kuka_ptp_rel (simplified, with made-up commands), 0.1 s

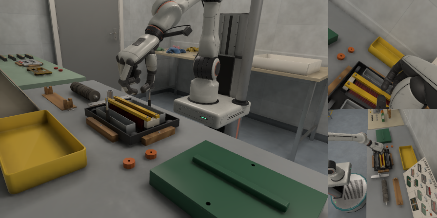R joints -14 -4 117 -26 38 16, 590 120 928, 0 0 -100, 100 -1 0, 3, tips 24 49 154, 25 85 156, 9 61 99, -14 59 84, -31 57 77. Torso joints 362. Camera 1016 686 1145, -65 -67 -35, -73 68 4

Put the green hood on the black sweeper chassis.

PTP_REL {A1 -0.13, A2 0.02, A3 -0.36, A4 -0.11, A5 0.43, A6 -0.07}
GRIP(2.9)
SET_middle({middle_x 0.0, middle_y -1.8, middle_z -0.2})
SET_little({little_x -0.2, little_y 1.0, little_z -0.3})
